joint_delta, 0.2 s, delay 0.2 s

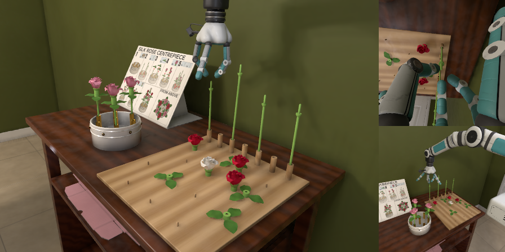R joints -11 68 47 0 64 58, 776 132 247, 0 -1 -100, 67 -74 1, 22, tips 0 -19 145, 110 -35 132, 11 15 145, -11 15 144, -108 -35 133. Torso joints 839. Base. Camera 135 -471 418, 63 69 -37, 75 -66 3

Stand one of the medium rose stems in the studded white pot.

R501509503504486497499t500501502i502499498m501500502r500500502l496499496 B500500500
